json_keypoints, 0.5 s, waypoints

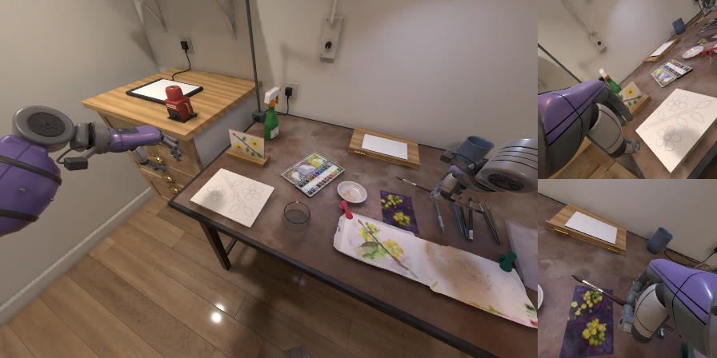R 357 -552 120, 8 9 -99, 50 -87 -4, 0, tips 18 37 106, 19 54 108, 6 45 63, -10 43 56. L 619 131 190, 13 -25 -96, -45 85 -28, 32, tips 15 -23 124, 21 -70 126, 4 -70 125, -13 -71 122. Base. Camera 176 -23 522, 66 -19 -72, -28 -96 0
{"right": {"points": [347.9, -562.4, 238.8, 352.4, -543.3, 120.0, 362.3, -560.7, 119.3], "thumb": [18.4, 37.4, 105.9], "index": [18.8, 54.0, 107.8], "middle": [6.4, 44.5, 63.0], "ring": [-10.0, 42.7, 55.8]}, "left": {"points": [603.1, 161.3, 304.8, 607.1, 153.3, 182.4, 630.5, 109.4, 197.0], "thumb": [14.9, -23.4, 124.4], "index": [21.3, -70.3, 125.7], "middle": [4.0, -70.1, 125.2], "ring": [-12.6, -70.8, 121.6]}, "base": [0.0, 0.0, 0.000]}

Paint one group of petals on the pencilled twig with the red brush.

{"right": {"points": [348.0, -562.4, 238.8, 352.5, -543.3, 120.0, 362.4, -560.7, 119.3], "thumb": [20.2, 49.6, 99.3], "index": [21.2, 41.9, 99.8], "middle": [6.4, 44.6, 63.0], "ring": [-10.0, 42.8, 55.7]}, "left": {"points": [603.2, 161.5, 304.6, 607.2, 153.3, 182.2, 630.6, 109.5, 196.8], "thumb": [15.0, -23.7, 124.4], "middle": [4.0, -70.2, 125.2], "ring": [-12.7, -70.7, 121.5]}, "base": [-12.2, 82.5, -0.034]}
